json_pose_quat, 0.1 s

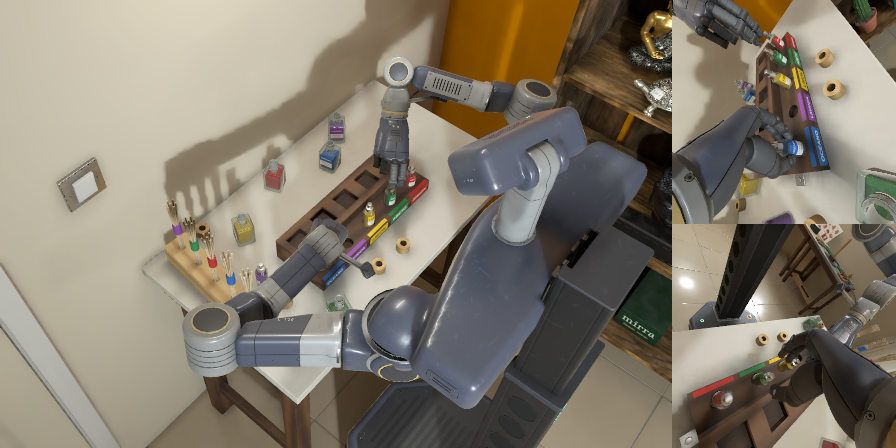R 405 -231 140, 3 3 -100, -62 79 0, 44, tips 15 18 124, 24 76 125, 6 76 125, -10 40 66, -21 39 60. L 408 12 70, 26 8 -96, -29 96 0, 21, tips 14 -28 124, 24 -63 125, 6 -65 125, -10 -42 57, -22 -42 52. Base. Camera -169 692 1382, 38 -47 -80, -77 -64 1
{"right": {"position": [0.405, -0.231, 0.140], "rotation": [0.018, -0.326, 0.945, 0.008], "gripper": 0.044, "thumb": [0.015, 0.018, 0.124], "index": [0.024, 0.076, 0.125], "middle": [0.006, 0.076, 0.125], "ring": [-0.010, 0.040, 0.066], "little": [-0.021, 0.039, 0.060]}, "left": {"position": [0.408, 0.012, 0.070], "rotation": [0.134, -0.144, 0.980, 0.021], "gripper": 0.021, "thumb": [0.014, -0.028, 0.124], "index": [0.024, -0.063, 0.125], "middle": [0.006, -0.065, 0.125], "ring": [-0.010, -0.042, 0.057], "little": [-0.022, -0.042, 0.052]}, "base": [0.000, 0.000, 0.000]}

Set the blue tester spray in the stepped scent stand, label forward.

{"right": {"gripper": 0.050, "thumb": [0.015, 0.014, 0.124], "index": [0.024, 0.079, 0.125], "middle": [0.006, 0.079, 0.125], "little": [-0.021, 0.039, 0.059]}, "left": {"position": [0.408, 0.012, 0.067], "rotation": [0.132, -0.144, 0.981, 0.022], "gripper": 0.024, "thumb": [0.014, -0.026, 0.124], "index": [0.024, -0.066, 0.125], "middle": [0.006, -0.067, 0.125], "ring": [-0.010, -0.042, 0.058], "little": [-0.022, -0.041, 0.053]}}
